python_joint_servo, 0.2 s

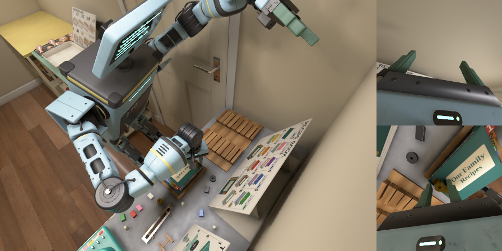R joints 109 34 -82 107 -97 94 122, 480 -132 61, -1 1 -100, -77 -64 0, 36. L joints 155 2 -92 30 113 -50 32, 734 3 587, 77 -54 -34, -32 -78 54, 110. Torso joints 376. Base. Camera 711 -473 811, -36 53 -77, 89 44 -12
right.servo_j([1.897, 0.601, -1.430, 1.868, -1.698, 1.643, 2.133])
right.gripper.move(0.036)
left.servo_j([2.709, 0.037, -1.608, 0.527, 1.977, -0.871, 0.562])
left.gripper.move(0.110)
torso.move(0.376)
base.move(0.000, 0.000, 0.000)

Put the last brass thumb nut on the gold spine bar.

right.servo_j([1.915, 0.600, -1.417, 1.871, -1.677, 1.661, 2.135])
left.servo_j([2.710, 0.038, -1.609, 0.529, 1.977, -0.871, 0.563])
